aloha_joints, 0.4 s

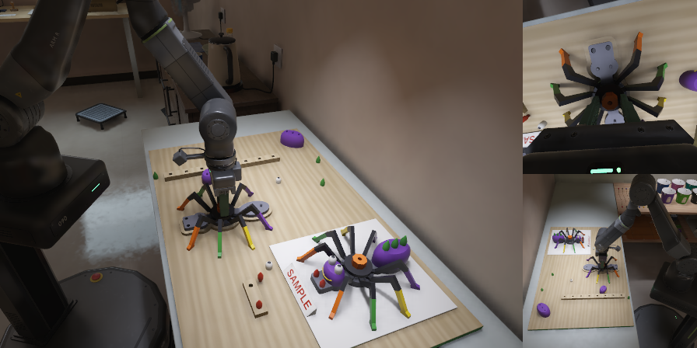R joints -16 48 98 0 34 -10, 509 61 858, 0 0 -100, -43 90 0, 37. Torso joints 503. Base. Camera 708 -548 1399, -14 81 -57, 98 19 2
[-0.278, 0.839, 1.707, 0.001, 0.593, -0.166, 0.34, 0.503, 0.000, 0.000, 0.000]

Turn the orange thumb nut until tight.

[-0.279, 0.838, 1.706, 0.001, 0.595, -0.169, 0.28, 0.503, 0.000, 0.000, 0.000]
